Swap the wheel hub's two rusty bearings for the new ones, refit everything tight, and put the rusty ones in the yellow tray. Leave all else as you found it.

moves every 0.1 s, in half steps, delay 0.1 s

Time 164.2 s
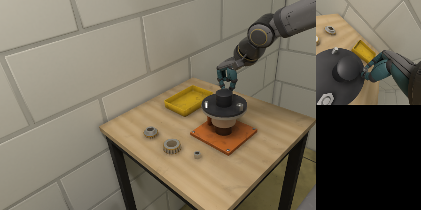C531 R541593423501600499437501578004t513527604i513551606m505537555e604517348

R499498503500404500500
R498498504501388502500
R497498502501372502500m500501498
R497498502501360504500
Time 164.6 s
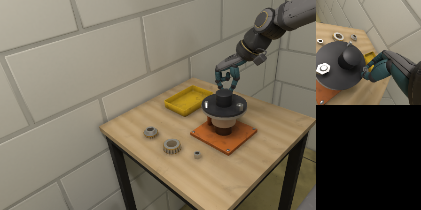C531 R540593423501600500402501519005t513527604i513551606m505538553e600518354

R496498501499354503500
R496498501499354503500
R497498499498372501500
R500498500498414501500
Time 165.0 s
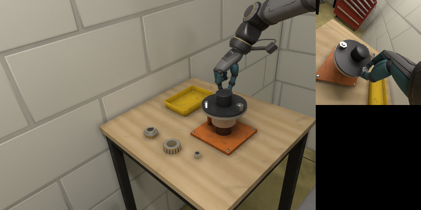C531 R540593423500600501417500444006t514526604i513550606m505538552e590525370

Rt500510497i502490497
Rt499502500i500498500
R501500502499516498500t500499500i500501500
R501500502499560498500t500498500i500501500
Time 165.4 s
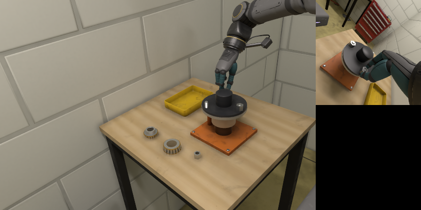C531 R540593424500600500421500439008t514525605i513552606m505538552e589527373

R503500501499604498500i500502499
R504498499500632500500t500498500
R504498499500640500500t500495500i500506500m500499502
R506500501500640500500t499497500m500500504
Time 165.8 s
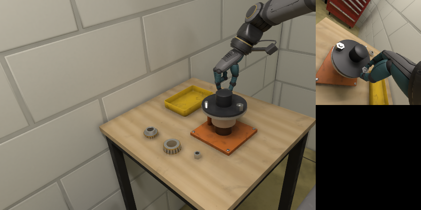C531 R540593423500600500400500497011t514522605i513554605m505538553e596520360

R506500501500632500500m500499504
R503500501502618499500i500501500m500500505
R500498500503602501500m500500505
R498496501501590502500m500500503
